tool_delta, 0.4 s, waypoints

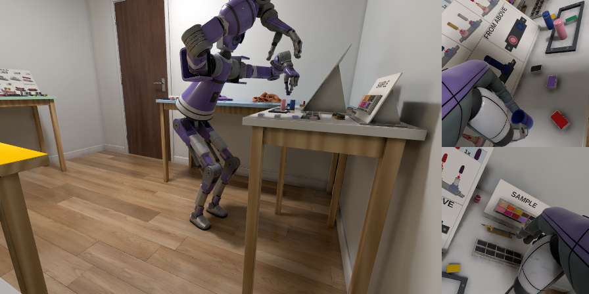R 237 -140 860, 0 100 0, 78 0 -63, 96, tips 15 -12 123, 21 106 124, 4 106 125, -13 107 122. L 398 -18 1245, -1 100 0, -31 0 95, 7, tips 15 -32 124, 15 -63 125, 7 -44 63, -10 -42 56. Base. Camera 929, 1 26 97, 100 -2 0

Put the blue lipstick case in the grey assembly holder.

R500500500500500500500 L446551518499500506493t501489497i502511497m500500500r500500500 B500500500
